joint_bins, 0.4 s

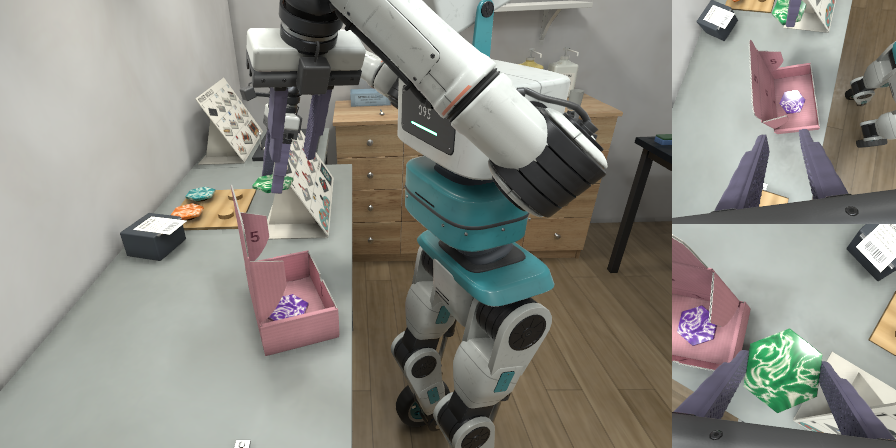R joints 128 51 -115 123 -81 77 66, 428 -206 223, 25 1 -97, 2 -100 0, 85. L joints 108 43 -63 84 -65 107 -36, 460 174 423, 8 -42 -90, -100 0 -9, 38. Torso joints 396. Base. Camera 598 757 625, -28 -83 -48, -94 34 -4

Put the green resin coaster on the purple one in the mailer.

110 74 131 137 112 109 197 140 128 128 128 129 128 128 128 76 129 128 128 128
